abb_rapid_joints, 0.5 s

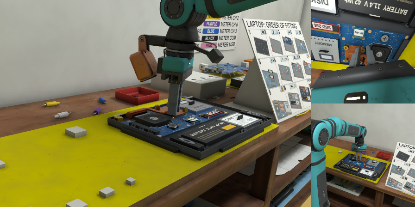R joints 11 -4 115 0 69 -18, 579 -100 855, -1 0 -100, -12 99 0, 19. Camera 317 675 1086, 36 -90 -27, -91 -39 10
MoveAbsJ [10.8,-4.3,115.5,-0.2,69.3,-17.8], vmax, fine, tool0;
g_MoveTo 18.6;

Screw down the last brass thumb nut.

MoveAbsJ [10.9,-4.9,113.8,-0.2,71.6,-17.9], vmax, fine, tool0;
